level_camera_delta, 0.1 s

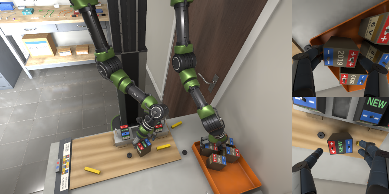R 23 765 380, -1 100 0, 84 0 54, 91, tips 0 -54 146, 12 54 147, -12 54 147. L 405 816 379, 0 100 0, 97 0 -26, 64, tips 0 41 145, 12 -40 147, -12 -40 147. Base. Camera 901, 3 73 68, 100 -4 0

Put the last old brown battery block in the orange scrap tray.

R500520498500500500493t500504500i500496500m500497500 L500499500500500499503t500502500i500497500m500497500 B500500500
